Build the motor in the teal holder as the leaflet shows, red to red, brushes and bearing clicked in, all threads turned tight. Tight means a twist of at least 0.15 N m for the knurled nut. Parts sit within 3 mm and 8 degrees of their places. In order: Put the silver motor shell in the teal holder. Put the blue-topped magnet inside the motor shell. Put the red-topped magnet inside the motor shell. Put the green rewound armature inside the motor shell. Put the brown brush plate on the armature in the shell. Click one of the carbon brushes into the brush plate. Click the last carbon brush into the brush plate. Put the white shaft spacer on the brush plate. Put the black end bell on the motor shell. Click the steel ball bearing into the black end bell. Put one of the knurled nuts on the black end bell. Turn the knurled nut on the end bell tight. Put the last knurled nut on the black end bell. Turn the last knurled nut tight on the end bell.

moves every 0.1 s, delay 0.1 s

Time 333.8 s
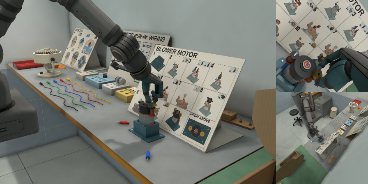C517 R511572447500600500583500557005t506527605i518552606m506537561e429477429

Rt508509497
Rt507510497
Rt503499500i499501500
Rt502496500i499504500
Rt501495500i499504500
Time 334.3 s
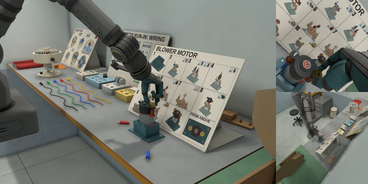C517 R511572447500600500583500556008t512525605i513554606m506537561e429477429

Rt497497500i503503500
Rt491500500i508500500
Rt487504500i512496500
Rt489506500i511494500
Rt495507500i505493500
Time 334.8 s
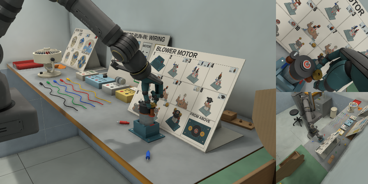C517 R511572447500600500583500556010t503523605i523555606m506537561e429477429

Rt503509499i498491498
Rt507511499i494490498
Rt509507499
hold
Rt508505499i496494497
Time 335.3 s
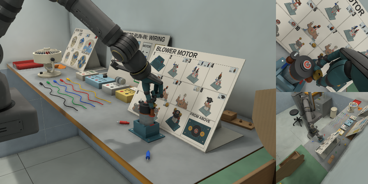C517 R511572447500600500583500556001t503530605i523549606m506537561e429477429

Rt508506499i495494497
Rt509506498i495494497
Rt510507498i495493497
Rt510507497i495492497
Rt510508497
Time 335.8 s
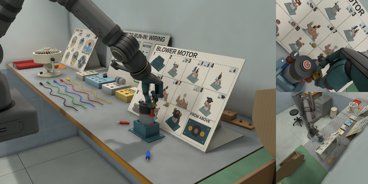C517 R511572447500600500582500557005t506527605i517552606m506537561e429477429

hold
Rt505500500i498501500
Rt504497500i499503500
Rt503495500i498505500
Rt500496500i501503500
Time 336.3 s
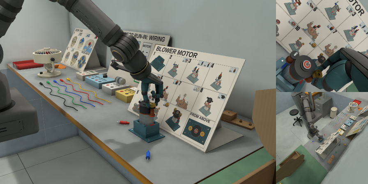C517 R511572447500600500583500557010t513524605i513555606m506537561e429477429

Rt493499500i506501500
Rt488503500i511497500
Rt487506500i512494500
Rt492507500i507494500
Rt500508500i501492499
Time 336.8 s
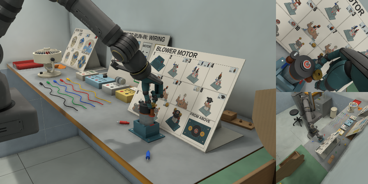C517 R511572447500600500583500556008t501524605i525554606m506537561e429477429

Rt506510499i495490498
Rt508510499i494490497
Rt508506500i496494498
Rt508505499i496494497
Rt509506498i496494497
Rt509506498i495494497
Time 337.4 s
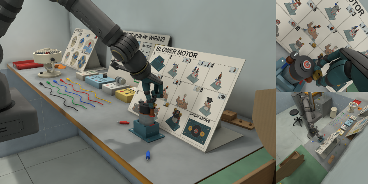C517 R511572447500600500583500556001t503529605i522549606m506537561e429477429

Rt510506498i495493497
Ri495493497
Rt510508498i495492498
Rt510508498
Rt509509497
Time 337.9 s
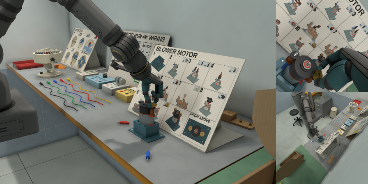C517 R511572447500600500582500557005t507527605i516553606m506537561e429477429

Rt505506498i500493498
Rt504500499i499499499
Rt504495500i499505499
hold
hold
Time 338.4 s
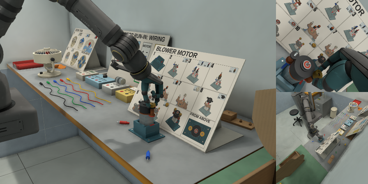C517 R511572447500600500582500557010t512524604i513555606m506537561e429477429

Rt500499500
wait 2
Rm500500501
Rt499500500
hold
Rt499499500i500501500
Rt500494501i500506501
Rt500485502i500518502
Rt500475500i499522500
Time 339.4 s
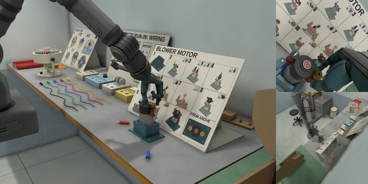C517 R511572447500600500583500556019t513518605i512562606m506537562e429477429

Rt501478499i501520498
Rt500485498i501513497
Rt500491498
hold
hold
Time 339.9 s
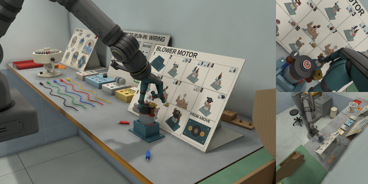C517 R511572447500600500583500556058t513491604i513588604m506537562e429477429

Rt500505501i500495501
Rt500509499i500490497
Rt500512494i500488492
Rt500512488i500490488
Rt500511488i501491489
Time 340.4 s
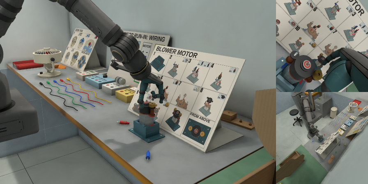C517 R511572447500600500583500556041t513502601i513574600m506537562e429477429

Rt500511492i501490494
Rt501511496i501490497
Rt500507499i500496499
Rt500503499i500498499
Ri500497500
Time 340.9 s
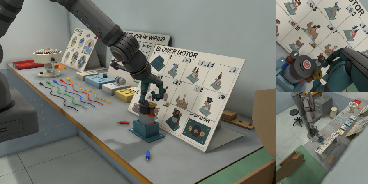C517 R511572447500600500583500556020t514517591i514562591m506537562e429477429

hold
Rt500502500
Rt500501500i500498500
Ri500499500
Ri500499500
Rt501501500i500501500
R500500500500497500500
R500500500500491500500
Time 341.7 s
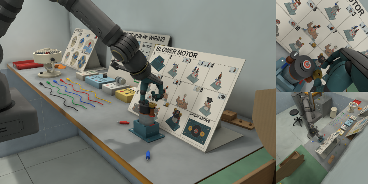C517 R511572447500600500583500556016t514519590i514558591m506537562e429477429

R501500500500484500500
R501500500500480500500
R501500500500478500500
R500499500500478500500
R500499499500478500500
